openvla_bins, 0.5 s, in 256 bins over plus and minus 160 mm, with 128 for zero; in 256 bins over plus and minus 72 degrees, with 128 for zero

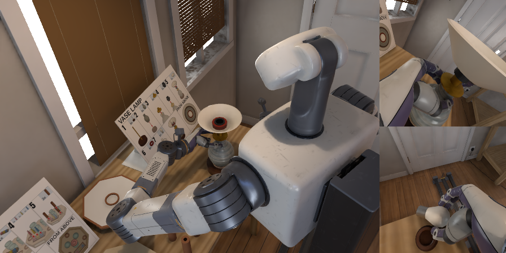R 339 34 1461, -26 39 88, 94 -12 33, 46, tips 15 16 124, 24 77 125, 6 77 125, -10 40 66, -21 39 60. L 113 52 1279, 97 19 13, -3 68 -73, 36, tips 15 -21 124, 24 -69 126, 7 -73 126, -10 -43 56, -22 -42 51. Base. Camera 1066, -9 -73 -67

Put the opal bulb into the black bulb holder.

128 128 128 128 128 128 65 128 130 128 127 125 128 128 122 128 128 128 128 128 128 128 128 128 128 128 128 128 55 128 128 128 128 128 128 128 128 128 128 128 128 128 128 128 128 128 128
